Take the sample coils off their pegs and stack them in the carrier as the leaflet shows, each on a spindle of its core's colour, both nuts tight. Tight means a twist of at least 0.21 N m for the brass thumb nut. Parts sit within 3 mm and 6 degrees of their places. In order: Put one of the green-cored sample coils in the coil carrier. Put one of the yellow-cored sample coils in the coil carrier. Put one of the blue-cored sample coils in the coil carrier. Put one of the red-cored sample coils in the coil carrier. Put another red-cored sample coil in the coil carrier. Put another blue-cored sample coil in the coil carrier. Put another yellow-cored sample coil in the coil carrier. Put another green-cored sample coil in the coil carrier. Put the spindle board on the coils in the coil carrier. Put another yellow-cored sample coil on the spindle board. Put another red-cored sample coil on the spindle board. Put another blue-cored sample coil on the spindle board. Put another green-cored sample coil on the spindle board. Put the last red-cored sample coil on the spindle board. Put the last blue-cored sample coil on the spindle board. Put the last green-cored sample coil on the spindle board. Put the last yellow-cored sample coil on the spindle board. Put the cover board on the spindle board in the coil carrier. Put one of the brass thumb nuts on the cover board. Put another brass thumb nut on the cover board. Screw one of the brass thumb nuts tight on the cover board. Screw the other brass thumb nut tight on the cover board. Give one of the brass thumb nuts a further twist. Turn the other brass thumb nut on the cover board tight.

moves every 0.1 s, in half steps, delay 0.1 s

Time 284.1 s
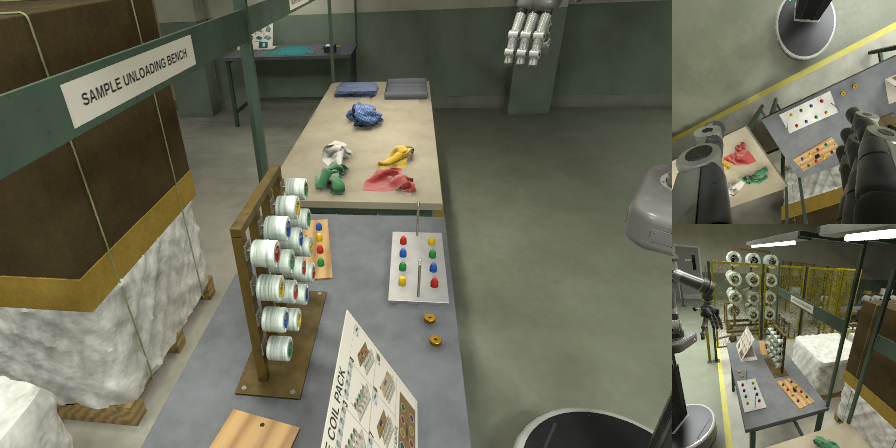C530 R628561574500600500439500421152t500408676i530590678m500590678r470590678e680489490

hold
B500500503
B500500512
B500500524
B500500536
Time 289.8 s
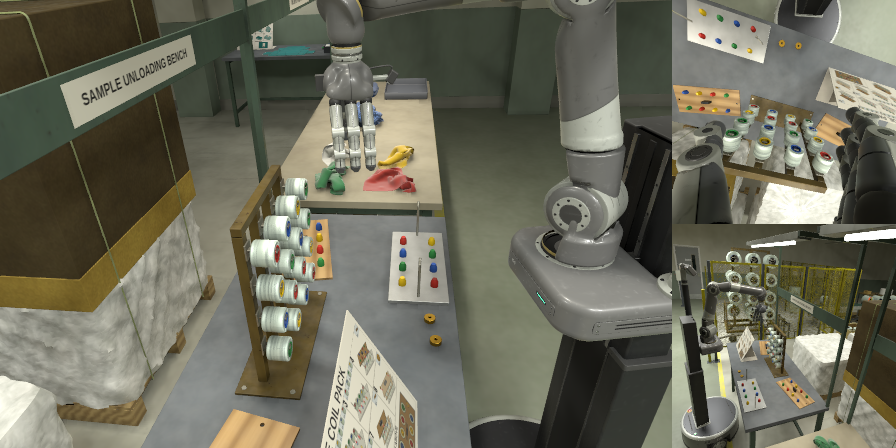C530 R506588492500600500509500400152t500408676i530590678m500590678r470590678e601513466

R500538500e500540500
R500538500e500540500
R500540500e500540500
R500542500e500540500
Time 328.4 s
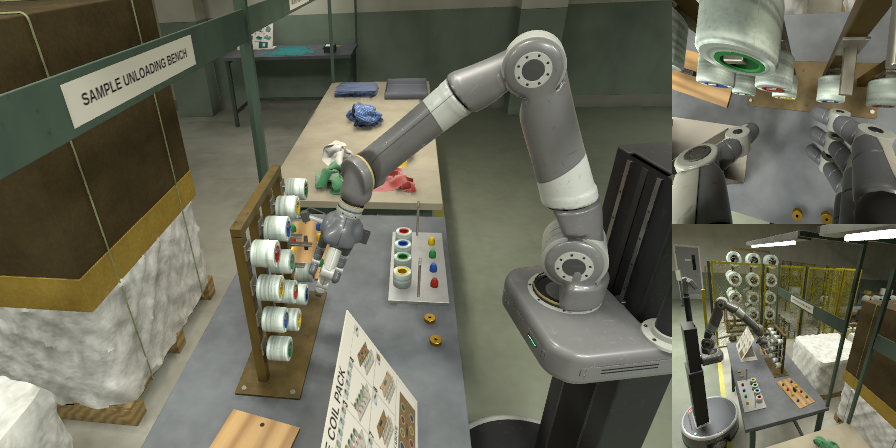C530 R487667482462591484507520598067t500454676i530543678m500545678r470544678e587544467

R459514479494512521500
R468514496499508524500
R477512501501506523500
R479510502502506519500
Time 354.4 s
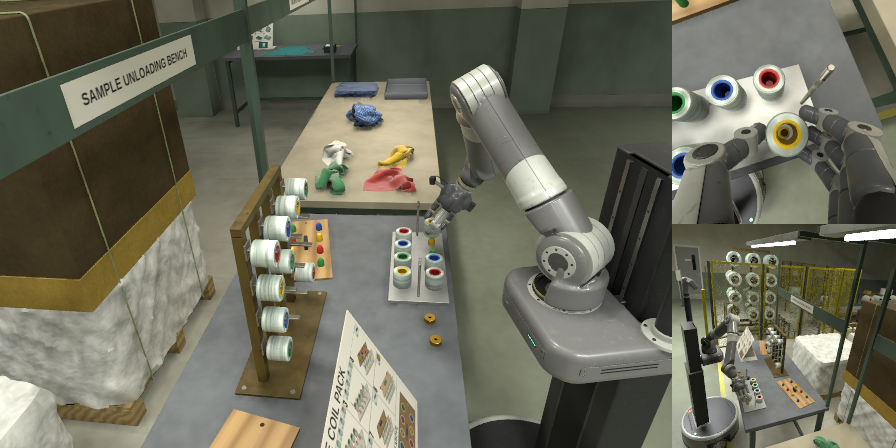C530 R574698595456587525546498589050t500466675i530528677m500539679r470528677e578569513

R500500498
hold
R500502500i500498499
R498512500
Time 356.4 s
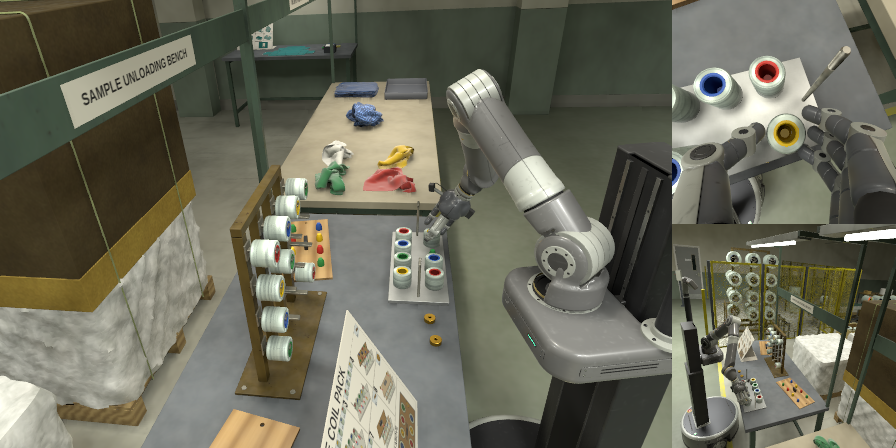C530 R574703595457587526547496588059t500462676i530532677m500544679r470533677e576572515

R468418457498498502500t500494500m500499499
R448428436495498505500t500497500
R435434428487498516500i500502500r500502500
R432436425479496524500
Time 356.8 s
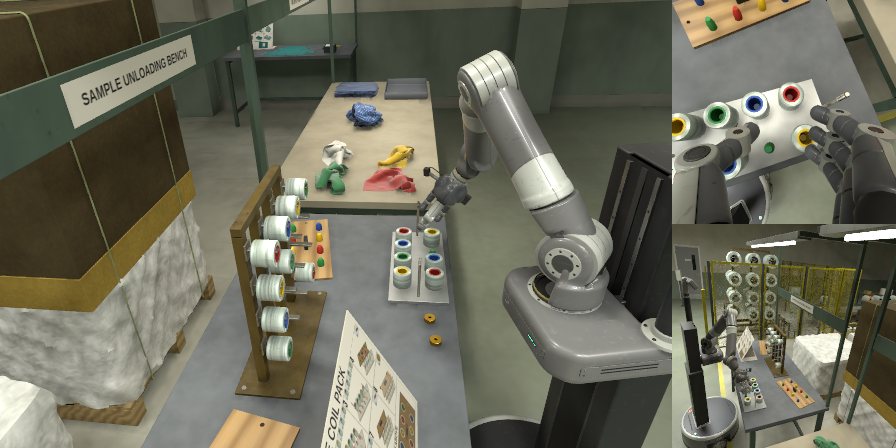C530 R565685584454586524546500589067t500454676i530543678m500545678r470543678e578559500

R429438426474494529500
R425438426471492533500
R423436427471492533500
R423436429471494533500
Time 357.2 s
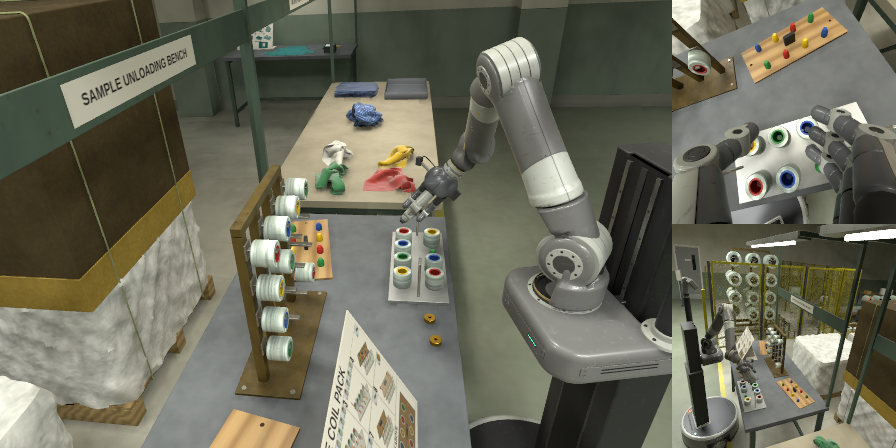C530 R551673570438578509541523588067t500454676i530544678m500544678r470543677e585552492

R420436431471494533500
R420436431473494531500
R418436432476494530500
R416434432476494528500
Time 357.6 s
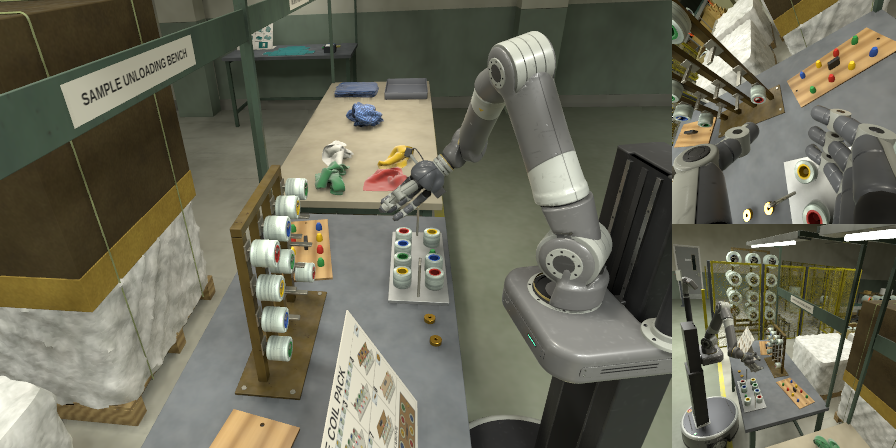C530 R531657552420559491528550581067t500454676i530544678m500544678r470544677e589549487

R417436434478494526500
R415436436481494525500
R413436437481496521500
R412436439487496516500
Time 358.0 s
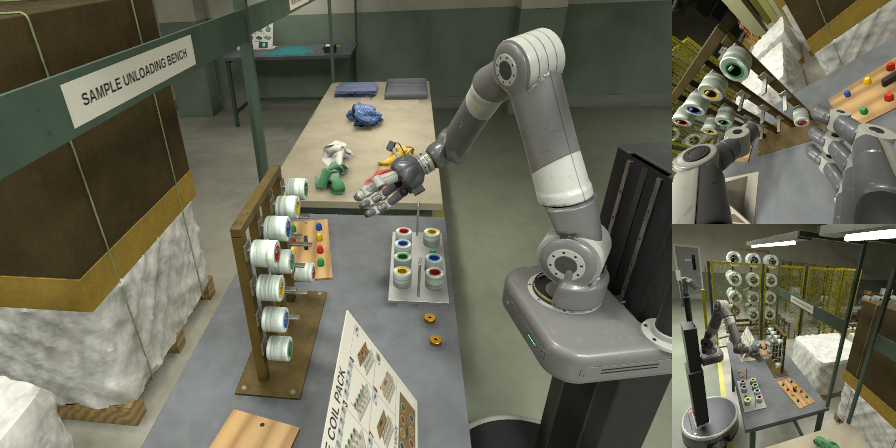C530 R512642538411542480515566573067t500454676i530544678m500544678r470544677e591546482

R410438443492498509500
R410444451497500504500
R414462470
R422480490
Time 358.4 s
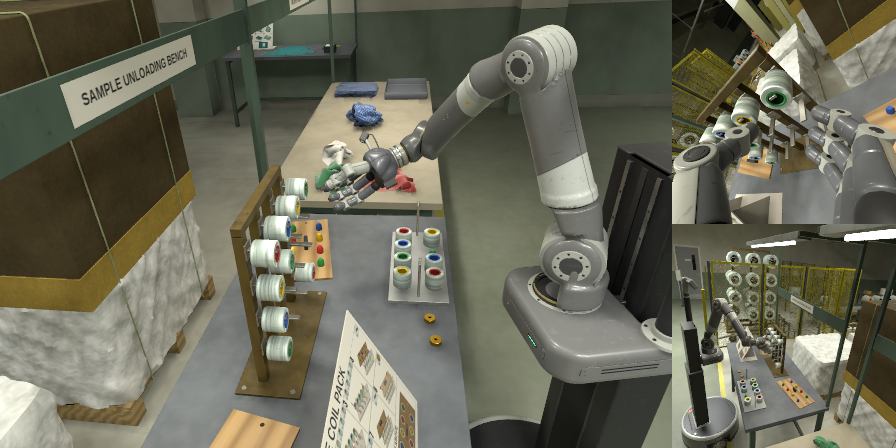C530 R492629526410536477510571570067t500454676i530544678m500544678r470543677e592544474

R434494503
R445500507
R460500506
R470502506
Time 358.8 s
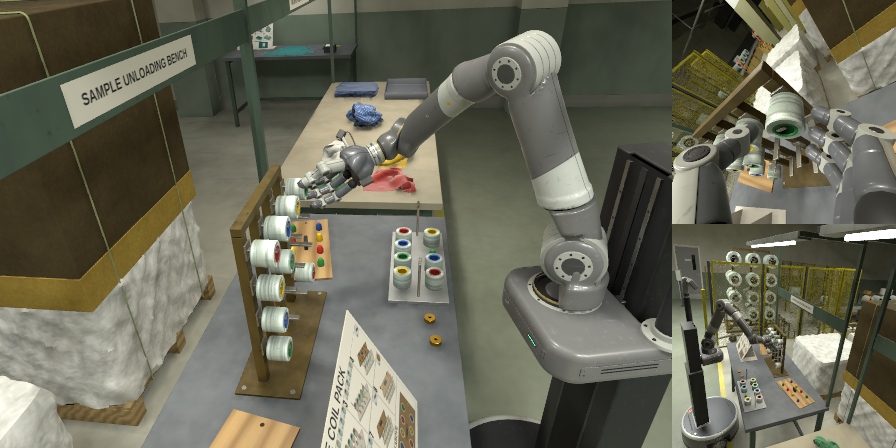C530 R479628526410536476510571570067t500454676i530544678m500544678r470544677e586546475

R483500505
hold
hold
hold
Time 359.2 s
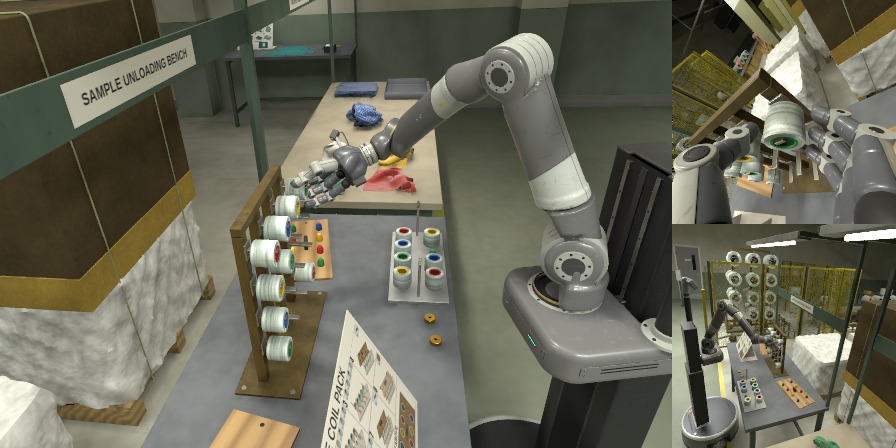C530 R475628527410536477510571570067t500454676i530544678m500544678r470544677e583547475

Rt500504500i500496500m500496500r500496500
R500498500t500512500i500488500m500488500r500489500
Rm500488500r500489500
Rt500503500i500499500m500499500r500499500
R500498500t500503499i500500499m500499499r500501500
